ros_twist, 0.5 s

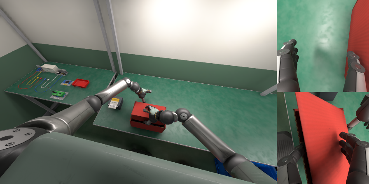R 432 13 911, 33 46 -82, 94 -13 31, 86, tips 0 -54 145, 23 50 147, 0 50 147, -23 56 146. L 641 44 835, 24 -43 -87, -97 -5 -25, 126, tips 0 74 145, 23 -74 147, 0 -74 147, -23 -74 147. Base. Head 12 52. Camera 128 15 1581, 60 13 -79, 21 -98 0

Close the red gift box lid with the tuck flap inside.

right_twist: {linear: {x: -0.049, y: 0.014, z: -0.035}, angular: {x: 0.04, y: 0.51, z: -0.22}}
right_gripper: {position: 0.094}
right_thumb: {thumb_x: 0.000, thumb_y: 0.002, thumb_z: -0.001}
right_index: {index_x: 0.000, index_y: 0.000, index_z: 0.000}
right_middle: {middle_x: 0.000, middle_y: 0.000, middle_z: 0.000}
right_ring: {ring_x: 0.000, ring_y: -0.005, ring_z: 0.001}
left_twist: {linear: {x: 0.000, y: 0.001, z: 0.000}, angular: {x: 0.00, y: 0.00, z: 0.00}}
left_gripper: {position: 0.126}
left_thumb: {thumb_x: 0.000, thumb_y: 0.000, thumb_z: 0.000}
left_index: {index_x: 0.000, index_y: 0.000, index_z: 0.000}
left_middle: {middle_x: 0.000, middle_y: 0.000, middle_z: 0.000}
left_ring: {ring_x: 0.000, ring_y: 0.000, ring_z: 0.000}
cmd_vel: {linear: {x: 0.000, y: 0.000}, angular: {z: 0.000}}
head: {pan: 0.00, tilt: 0.00}
